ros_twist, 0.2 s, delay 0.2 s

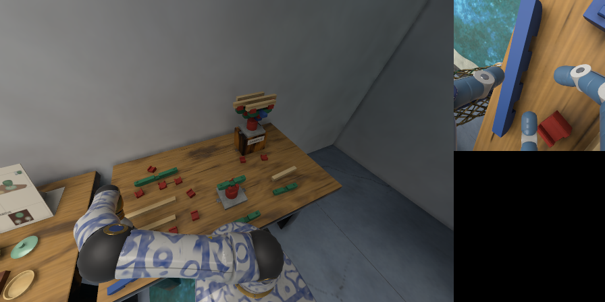R 306 423 93, -56 10 -83, 81 -14 -56, 56, tips 0 -36 147, 31 18 147, -31 18 146. Base. Head -24 45. Camera 14 117 802, 65 -29 -70, -41 -91 0

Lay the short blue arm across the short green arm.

twist: {linear: {x: 0.000, y: 0.000, z: 0.000}, angular: {x: 0.00, y: 0.00, z: 0.00}}
gripper: {position: 0.056}
thumb: {thumb_x: 0.000, thumb_y: 0.000, thumb_z: 0.000}
index: {index_x: 0.000, index_y: 0.000, index_z: 0.000}
middle: {middle_x: 0.000, middle_y: 0.000, middle_z: 0.000}
cmd_vel: {linear: {x: 0.047, y: 0.165}, angular: {z: 0.01}}
head: {pan: 0.00, tilt: 0.00}
